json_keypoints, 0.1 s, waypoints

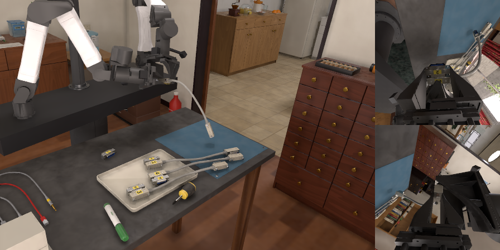R 324 122 196, 52 83 -17, -30 37 88, 16. L 329 154 188, 31 -38 -88, 95 8 30, 54. Camera 1087 -762 617, -51 73 -46, 79 60 8
{"right": {"points": [260.8, 21.5, 216.1, 329.1, 115.0, 179.8, 318.2, 128.4, 211.5]}, "left": {"points": [292.2, 199.3, 293.4, 364.1, 157.4, 199.4, 293.7, 151.1, 177.5]}}

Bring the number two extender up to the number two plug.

{"right": {"points": [260.3, 22.2, 216.8, 327.3, 117.1, 183.8, 319.3, 127.0, 207.0]}, "left": {"points": [292.4, 199.3, 293.5, 359.4, 157.1, 197.7, 297.8, 152.1, 178.7]}}
